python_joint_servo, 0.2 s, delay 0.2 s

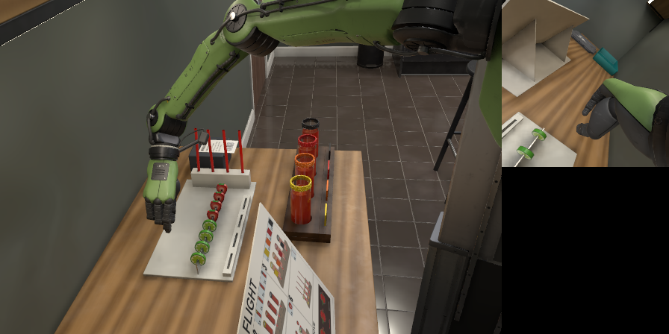R joints -55 74 53 52 51, 195 -628 1010, 9 -2 -100, 89 45 7, 9, tips 15 29 125, 16 64 125, 6 44 75, -10 40 66. Torso joints 933. Base. Camera 739 -48 1644, -70 -46 -55, -52 85 -6
arm.servo_j([-0.960, 1.299, 0.926, 0.913, 0.890])
arm.gripper.move(0.009)
arm.move_thumb(0.015, 0.029, 0.125)
arm.move_index(0.016, 0.064, 0.125)
arm.move_middle(0.006, 0.044, 0.075)
arm.move_ring(-0.010, 0.040, 0.066)
torso.move(0.933)
base.move(0.000, 0.000, 0.000)

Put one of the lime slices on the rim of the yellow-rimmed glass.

arm.servo_j([-0.896, 1.083, 1.049, 0.625, 0.631])
arm.move_thumb(0.015, 0.030, 0.125)
arm.move_ring(-0.010, 0.040, 0.067)
